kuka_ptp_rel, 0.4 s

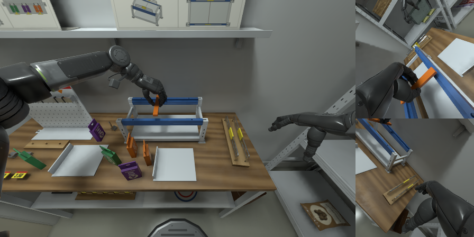R joints 111 97 -80 132 -88 75 -157, 352 -349 213, 0 0 -100, 97 26 0, 96, tips 15 -12 123, 21 106 124, 4 106 125, -13 107 122, -28 104 102. L joints 114 32 -107 71 139 -62 -68, 575 97 198, 15 -5 -99, 8 100 -4, 15, tips 16 -33 124, 21 -63 125, 4 -62 125, -13 -57 121, -28 -59 109. Torso joints 229. Base. Head 0 37. Camera 130 -1 521, 73 0 -68, 0 -100 0

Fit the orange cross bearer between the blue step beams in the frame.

R: PTP_REL {A1 0.07, A2 -0.05, A3 0.08, A4 0.10, A5 0.02, A6 0.11, A7 0.14}
L: PTP_REL {A1 -2.08, A2 -3.21, A3 1.00, A4 -2.68, A5 -0.87, A6 0.88, A7 0.15}
L: GRIP(0.4)
